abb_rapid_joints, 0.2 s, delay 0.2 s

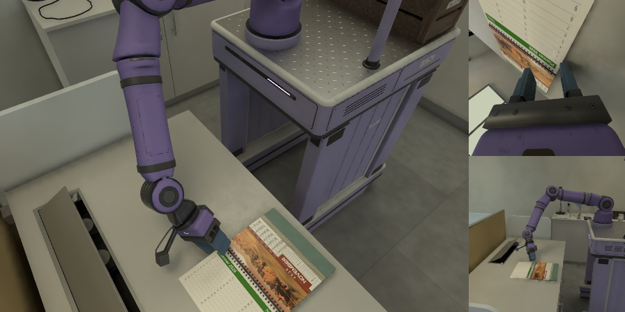R joints -7 76 35 81 9 35 -15, 773 371 38, -33 56 -76, 33 -69 -64, 44. Camera 951 672 761, -40 -52 -75, -80 60 1
MoveAbsJ [-7.4,76.2,35.1,81.1,9.3,34.6,-15.4], vmax, fine, tool0;
g_MoveTo 44.1;

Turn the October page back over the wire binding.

MoveAbsJ [-18.6,70.3,22.5,82.6,5.7,31.4,-5.2], vmax, fine, tool0;
